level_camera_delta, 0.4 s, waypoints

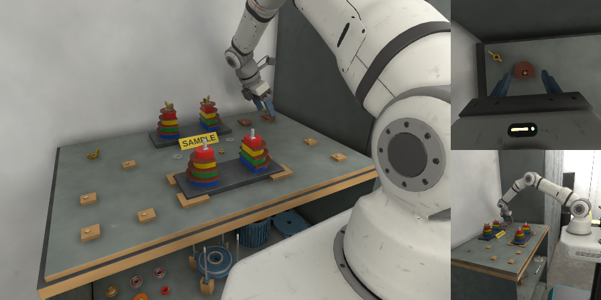R 140 316 919, 44 87 21, 44 -1 -90, 66. Base. Camera 372, -1 46 89, 100 1 0

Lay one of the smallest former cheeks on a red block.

R501505506501500500500 B500500500
